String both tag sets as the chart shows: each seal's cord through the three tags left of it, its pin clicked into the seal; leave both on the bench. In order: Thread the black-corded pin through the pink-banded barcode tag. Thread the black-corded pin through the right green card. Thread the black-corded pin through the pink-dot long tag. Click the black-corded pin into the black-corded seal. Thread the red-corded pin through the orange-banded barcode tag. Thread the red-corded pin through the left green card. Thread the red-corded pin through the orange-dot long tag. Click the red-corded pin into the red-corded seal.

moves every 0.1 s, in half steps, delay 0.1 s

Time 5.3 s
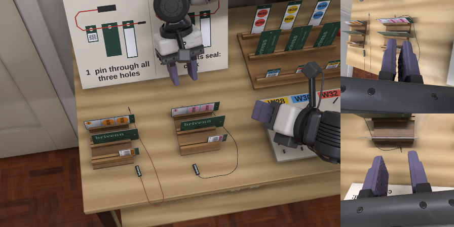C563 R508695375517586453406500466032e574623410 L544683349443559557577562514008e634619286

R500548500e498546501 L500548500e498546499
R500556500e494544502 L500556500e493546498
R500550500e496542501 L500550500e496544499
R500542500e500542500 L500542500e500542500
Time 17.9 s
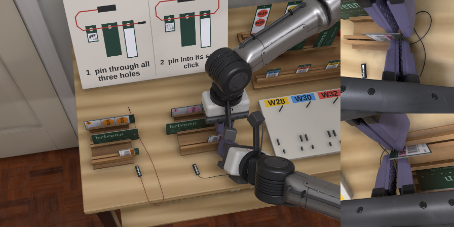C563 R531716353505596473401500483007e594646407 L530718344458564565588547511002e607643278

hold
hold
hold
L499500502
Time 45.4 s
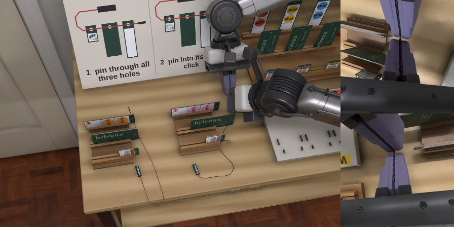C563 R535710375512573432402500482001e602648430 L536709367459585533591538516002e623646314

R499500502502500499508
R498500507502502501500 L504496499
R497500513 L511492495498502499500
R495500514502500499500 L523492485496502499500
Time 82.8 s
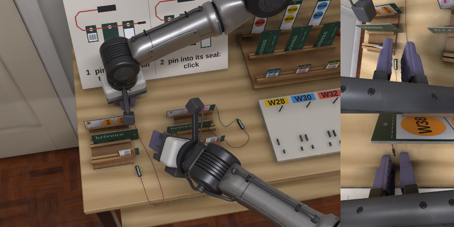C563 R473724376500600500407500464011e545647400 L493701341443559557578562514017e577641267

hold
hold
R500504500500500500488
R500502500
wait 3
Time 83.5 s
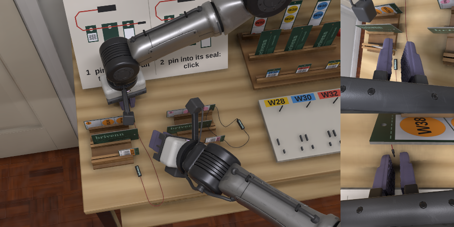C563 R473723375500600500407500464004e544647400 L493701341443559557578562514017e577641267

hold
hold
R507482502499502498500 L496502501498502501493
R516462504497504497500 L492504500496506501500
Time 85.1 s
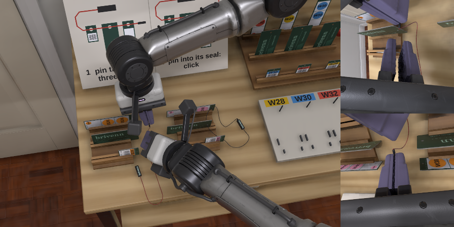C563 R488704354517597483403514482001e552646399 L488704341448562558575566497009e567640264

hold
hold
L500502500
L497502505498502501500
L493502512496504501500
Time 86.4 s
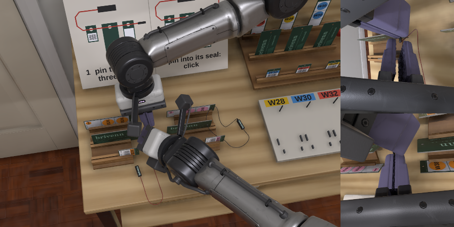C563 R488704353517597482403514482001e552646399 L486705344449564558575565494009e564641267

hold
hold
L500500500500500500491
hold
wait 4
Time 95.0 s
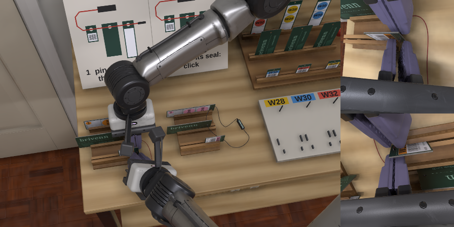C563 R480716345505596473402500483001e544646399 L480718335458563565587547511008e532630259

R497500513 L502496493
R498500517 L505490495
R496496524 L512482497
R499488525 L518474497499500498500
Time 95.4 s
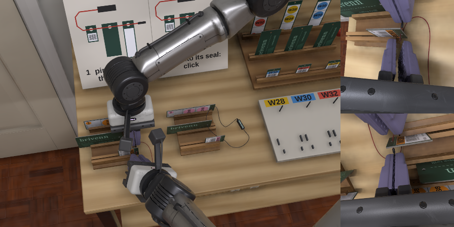C563 R479716348505596473402500483001e544647401 L480716334458563565587547511009e536630256

R502480524 L521464502
R508474521 L521458507
R510470520 L518460512498498501500
R511470526 L513470517
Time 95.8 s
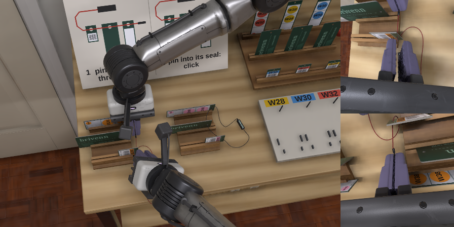C563 R480713353505596473402500483001e546647404 L484710334459564565588546511009e548633255

R510472537 L508480523
R508476531 L501488525
R508480506 L496494524498500501500
R512486482 L496498524
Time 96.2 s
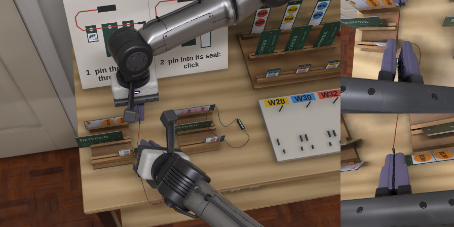C563 R482707359505596473401500483001e551648408 L486705338458564564588547511009e557636258

R513492472e504498491 L496502524
R508496477 L495504520500498500500
L495502512
hold
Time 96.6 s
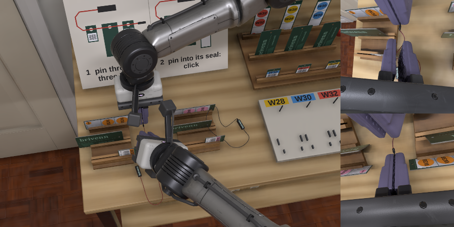C563 R484705355505596473402500483001e552648407 L485705343457565563588547511009e557639262

hold
hold
hold
hold
hold
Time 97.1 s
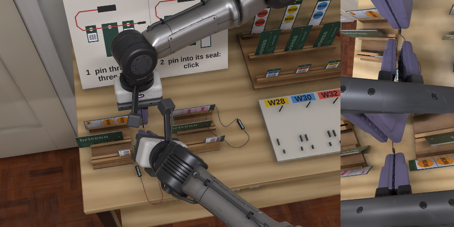C563 R484705355505596473402500483001e552648407 L485705343457565563588547511009e557639263

L498502507
L495504512500502500500
L494506514
L494504510502502499500
R502500499 L497502505
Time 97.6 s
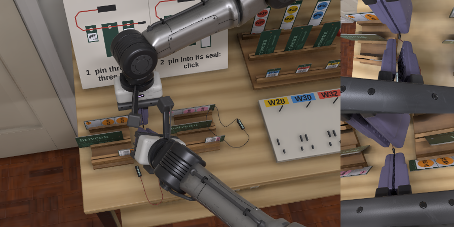C563 R484705355505596473402500483001e552648407 L484706345458565563588547510009e556640264

L499500502500500500500
hold
hold
hold
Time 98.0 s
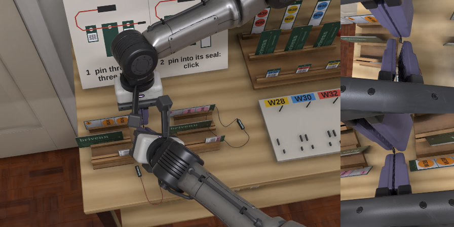C563 R484705355505596473402500483001e552648407 L484706346458565564588547510009e555640265

hold
hold
hold
hold
L500500500500500500492
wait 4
L499502498
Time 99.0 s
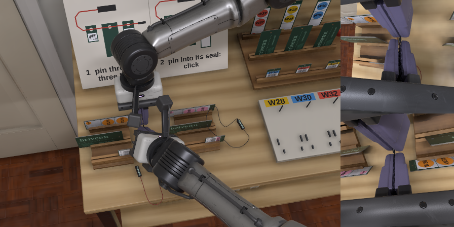C563 R484705355505596473402500483001e552648407 L484706346458565564588547510003e555640265

hold
hold
L500500500
hold
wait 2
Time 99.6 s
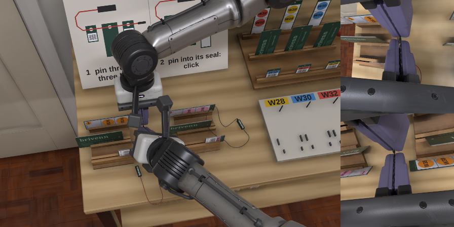C563 R484705355505596473402500483001e552648407 L484706346458565564588547510002e555640265

hold
R500500500500500500514
R500500500500500500508
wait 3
R498498507496500499500 L499500498
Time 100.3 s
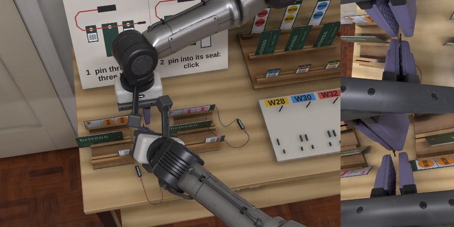C563 R484705355505596473402500483007e552648407 L484706346458565564588547510002e555640265

R495496518491500498500 L501500496
R477492521489500499500 L505502495501500496500
R451490511489500499500 L509504495503500489500
R424490494489500499500 L511512493504498484500
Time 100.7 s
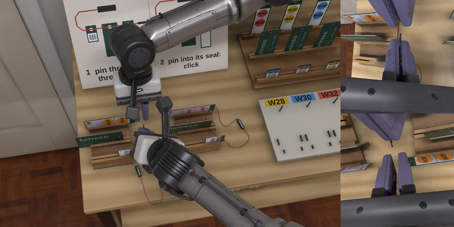C563 R483704357506595468401500483007e552648409 L484707345459565564588546511002e555639264

R405492478489500499500 L510520491504498482500
R397496464489500499500 L511526493504498482500e471490491
R395500456489500499500 L508530492504498482500e467490492
R398504451493500498500 L506528492504498482500e468492498
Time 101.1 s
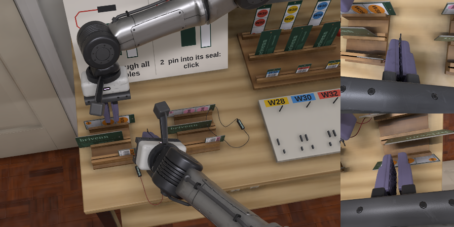C563 R462703352507592460402500483007e529645402 L487711344467568565593533513002e550637262

R400510453 L505528495505500482500e469494502
R417520462 L501520498505500486500e474494505
R441532475
R472540487 L502502499
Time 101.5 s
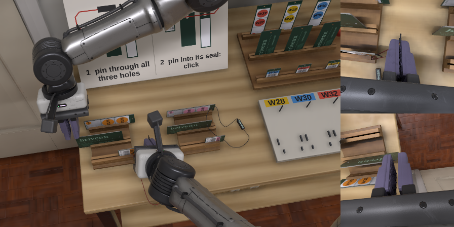C563 R444705344508591458402501483007e512638395 L487716343473569567596523515002e545636263

R495542495
R518532504
R538518508
R555508512
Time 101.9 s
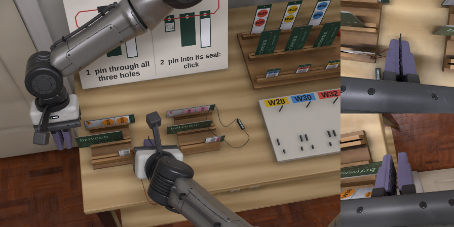C563 R443713343508591458402500483007e507635393 L487716342473569567596523515002e545636263

R561502510
R556500509
R548500508
R535500507
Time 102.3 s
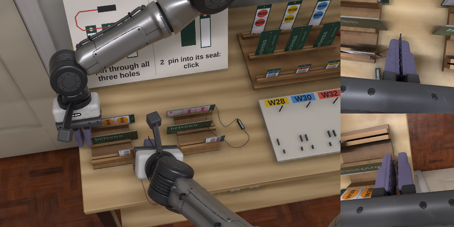C563 R453713345508591459401500483007e518640396 L487716342474569567596523515002e545636263

R522500504
R507488504
R494470508
R503456518e521512523
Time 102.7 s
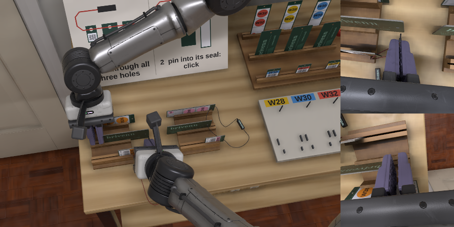C563 R458713346507591459401500483007e524643397 L487716342474569567596523515002e545636263

R524448529e542518534
R558456536494500500500e571522539 L502502501499500498500
R582474536487498497500 L500504500
R598494533482500496500 L498506501
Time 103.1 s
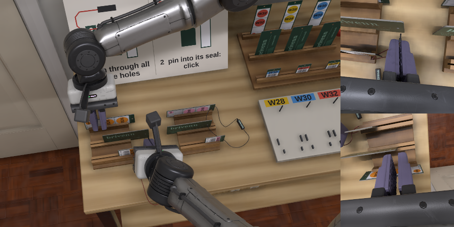C563 R463703351507590457401500483007e533646403 L487716343474569567596522515002e545636263

R601506526480500495500 L497504503
R586526518480500495500 L497504503
R563548510481500497500 L495506504
R534560501481500497500 L494506502
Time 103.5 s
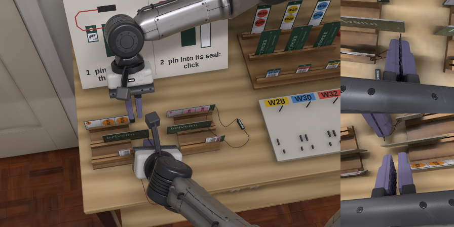C563 R482704357510584446402500483007e552648410 L487717343474569567596522515002e544637264

R511562495480500495500 L496504501
R496550493481500497500
R492534492481500497500 L498502501
R493518496487500497500
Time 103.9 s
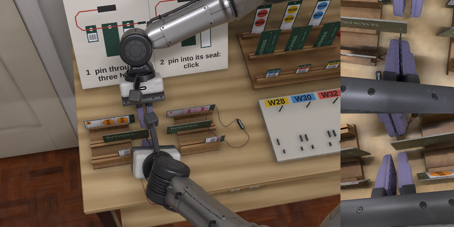C563 R486716356512575435402500483007e551648411 L486718343474569567596522515002e543637265

hold
hold
R502500499
hold
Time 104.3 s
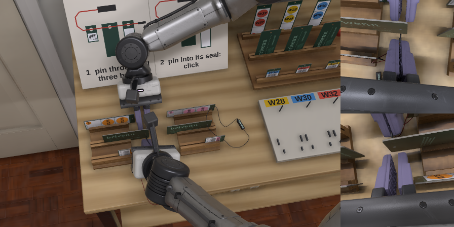C563 R485718355512571430402500483007e548648410 L486718343474569567596522515002e543637265

hold
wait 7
L499498502
R499502498 L497498505
L496498509
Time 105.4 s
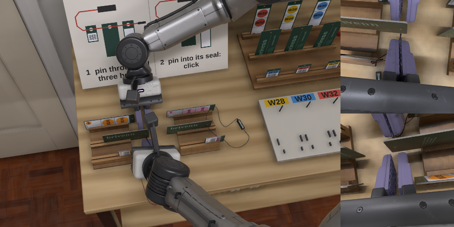C563 R485718355512571430402500483007e549648410 L486718343474569567596522515002e543637265

L496500509
R499500498 L499500511
L499500511
L496500509
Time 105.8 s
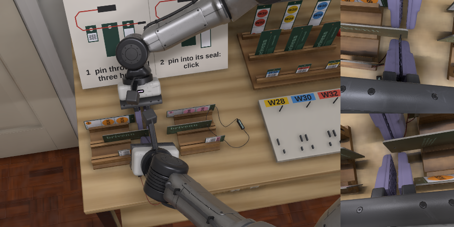C563 R485718355512571430402500483007e548648410 L485718345474569567596522515002e543637266

L496500507
R499500498 L499500504
L505500503
L502502501
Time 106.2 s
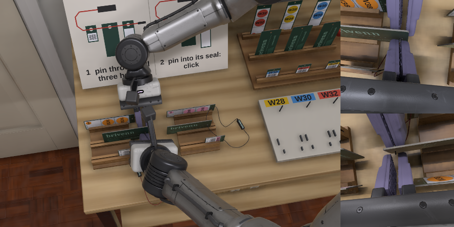C563 R485718355512571430402500483007e548648410 L485718347474569567596522515002e542638268

R499502498 L496502501
L498500501
R499500498498500501500 L504500499
L502502499
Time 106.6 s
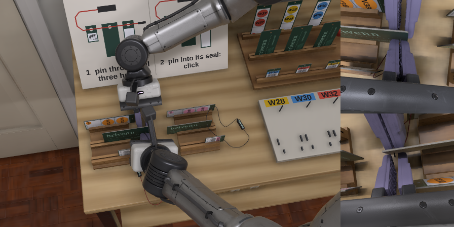C563 R485718354512571430402500483007e548648409 L485718347474569567596522514002e542638268

L498502501
hold
hold
hold
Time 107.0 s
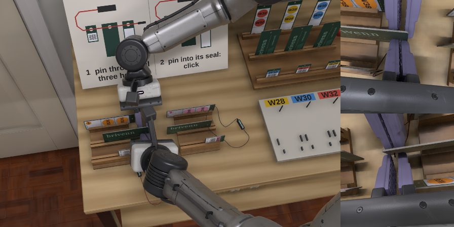C563 R485718354512570430402500483007e548648409 L485718347474569567596522515002e542638268

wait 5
R500500500500500500492
hold
R498500501
hold
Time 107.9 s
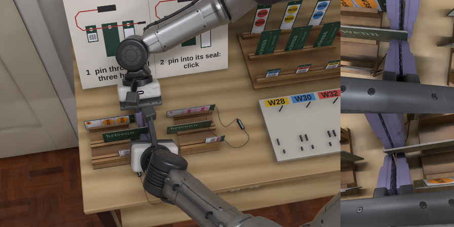C563 R485718354512570430402500483002e548648410 L485718347474569567596522515002e542638268

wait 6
L502500499500500500515
L502500499500500500507
hold
hold
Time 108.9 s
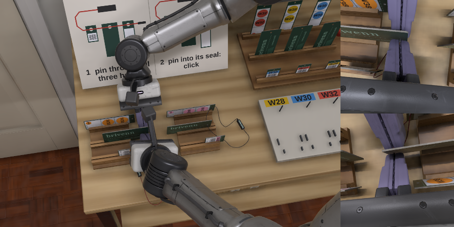C563 R485718354512570430402500482000e548648410 L485718347474569567596522515002e542638268

hold
hold
hold
R501502502 L499498498
R499502504 L499498496
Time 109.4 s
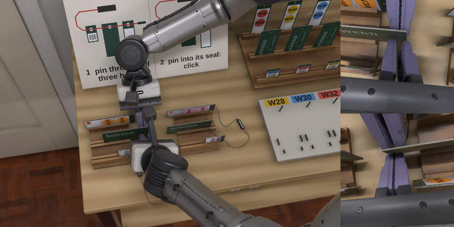C563 R485718354512570430402500483001e548648410 L485718347474569567596522515007e543638268

R498502509 L500498494
R497500511 L500496494
R497502513 L503496495
R498500515 L503494497498500501500
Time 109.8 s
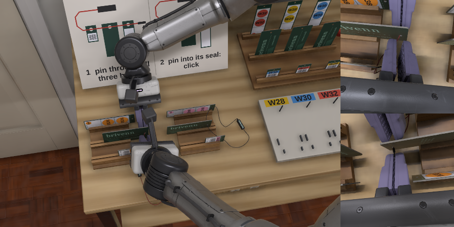C563 R484719356512570430402500483001e547648410 L485718346474569567596522515007e543638267

R499496519 L509488495490498503500
R499492521502500499500 L511480495483496505500
R500488523 L515470494476494504500
R501482527502500501500 L517456495472492505500
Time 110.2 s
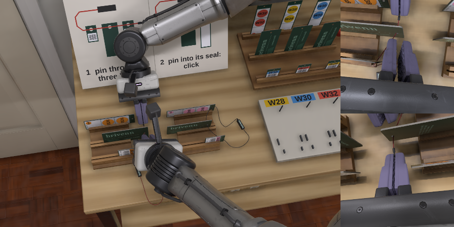C563 R484718360512571430402500483001e548648413 L487715345472574561596525514007e547638265

R501476527 L517448502469490506500
R502474524 L512452515467490507500
R503476520502500499500 L502464529467490509500
R502482514 L491480544469490508500
